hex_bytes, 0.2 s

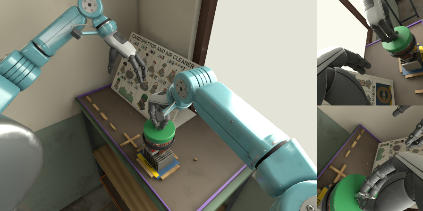R 18 424 423, 1 100 0, -52 1 86, 7, tips 11 36 124, 23 56 125, 6 58 126. L -97 354 579, 0 100 1, -94 0 35, 96, tips 15 12 123, 24 -106 124, 6 -106 125. Base. Camera 620, 2 64 77, 100 -4 0

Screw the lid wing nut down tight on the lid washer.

8077F37FC7FF817C40FFF8138477DD8057EE7F68017D67E1800800800800800800001800800800800800800800800800800800800
